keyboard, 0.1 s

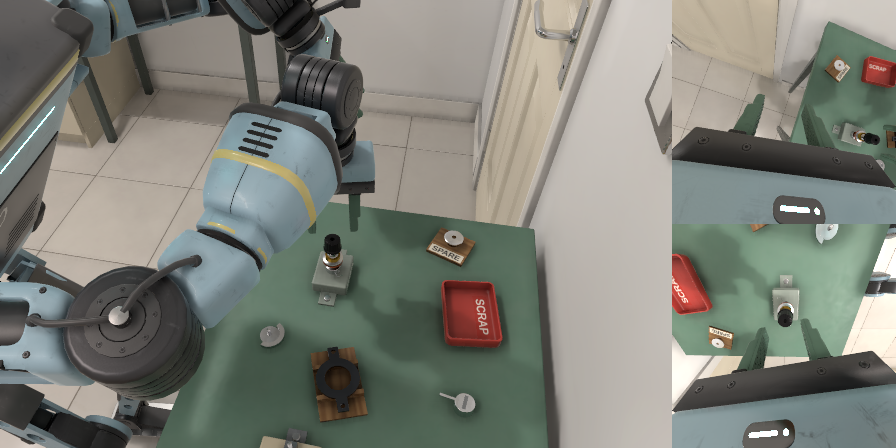R -10 541 510, 4 100 1, -100 4 -2, 46. L 24 494 728, 57 82 -3, -7 1 -100, 53. Base. Camera 662, -1 73 68, 100 1 0

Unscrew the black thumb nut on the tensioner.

R> f1 e3 j1
